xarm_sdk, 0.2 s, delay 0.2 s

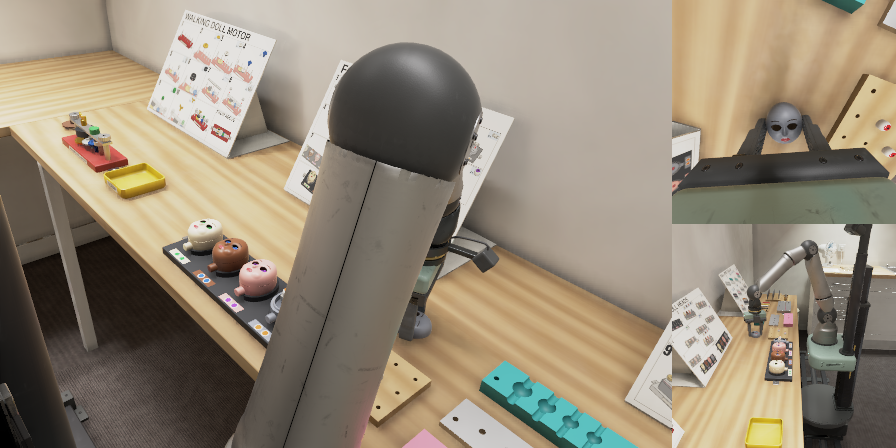R 439 162 14, 0 0 -100, -92 -40 0, 51. Base. Camera -97 -204 558, 60 61 -52, 73 -68 5
arm.set_servo_cartesian([438.9, 161.9, 13.8, 179.9, -0.2, -66.7])
arm.set_gripper_position(392)
base.move(0.0, 0.0, 0.0)

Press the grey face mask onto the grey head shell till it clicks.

arm.set_servo_cartesian([438.9, 161.9, 15.8, 179.9, -0.2, -66.8])
arm.set_gripper_position(304)
